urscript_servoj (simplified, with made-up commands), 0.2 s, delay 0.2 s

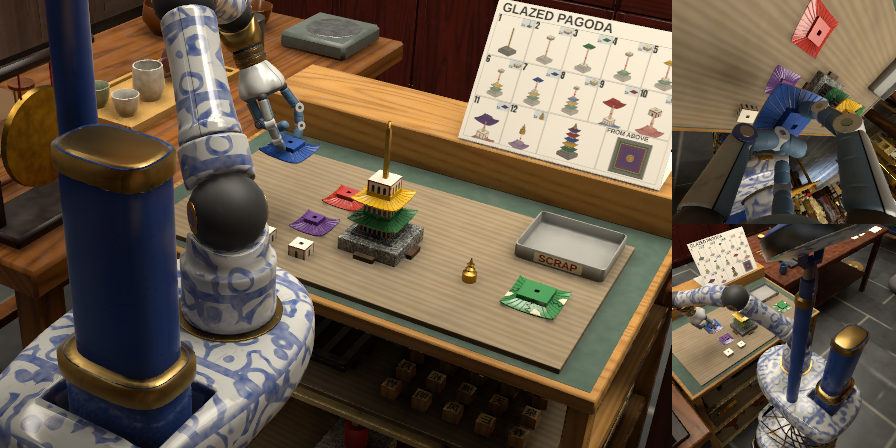R joints -54 42 -31 80 -4 75 120, 504 191 972, 0 -46 -89, -1 -89 46, 34, tips 0 16 116, 26 12 149, -27 12 150. Torso joints 523. Base. Camera -944 -722 1777, 76 42 -50, 50 -87 4
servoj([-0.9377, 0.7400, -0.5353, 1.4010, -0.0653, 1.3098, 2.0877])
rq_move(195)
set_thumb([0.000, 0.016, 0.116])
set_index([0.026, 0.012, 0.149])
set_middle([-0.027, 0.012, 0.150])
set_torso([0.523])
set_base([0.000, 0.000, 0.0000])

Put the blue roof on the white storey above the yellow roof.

servoj([-0.9073, 0.5822, -0.5863, 1.3859, -0.1357, 1.4448, 1.9800])
rq_move(222)
set_thumb([0.000, 0.015, 0.117])
set_index([0.016, 0.010, 0.147])
set_middle([-0.017, 0.010, 0.148])
set_base([0.000, 0.000, -0.0001])
